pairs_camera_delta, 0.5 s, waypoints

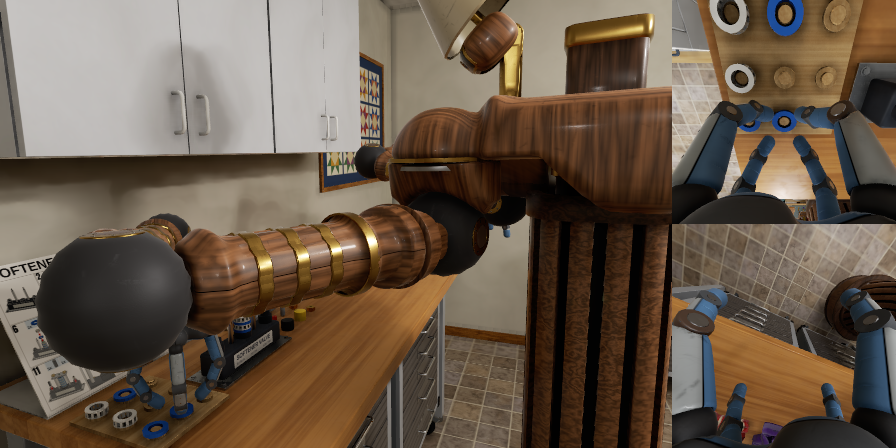R 498 20 1583, 3 99 15, -70 13 -71, 195, tips 0 -110 179, 109 0 179, 0 109 179, -109 0 179. L -276 301 789, 3 99 15, -36 -13 92, 48, tips 0 34 179, 34 0 178, 0 -34 178, -34 0 178. Base. Camera 1411, -3 -99 -15

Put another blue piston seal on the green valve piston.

R: position x=+0 y=+0 z=+0 | L: position x=+1 y=+22 z=+3 rotation rx=+0.0 ry=+0.0 rz=+0.1 grip=-26 thumb thumb_x=+0 thumb_y=-9 thumb_z=+0 index index_x=-7 index_y=+0 index_z=+0 middle middle_x=+0 middle_y=+7 middle_z=+0 ring ring_x=+7 ring_y=+0 ring_z=+0 | base forward=+0 left=+0 turn_left=+0.0
